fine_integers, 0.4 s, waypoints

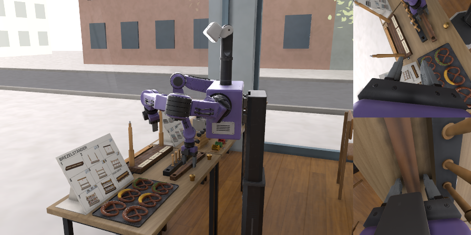R 280 -200 17, 0 0 -100, 97 -26 0, 58. L 411 114 354, 13 -58 -81, -53 65 -55, 46. Base. Camera -69 1631 792, 22 -94 -24, -97 -22 -1
28000,-19972,1667,24947,19085,15,5828,41139,11359,35403,8753,-28037,9616,4628,0,0,0

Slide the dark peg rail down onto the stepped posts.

28016,-19966,1642,24947,19083,20,2563,41144,11346,35403,8752,-28036,9615,4628,5,0,4
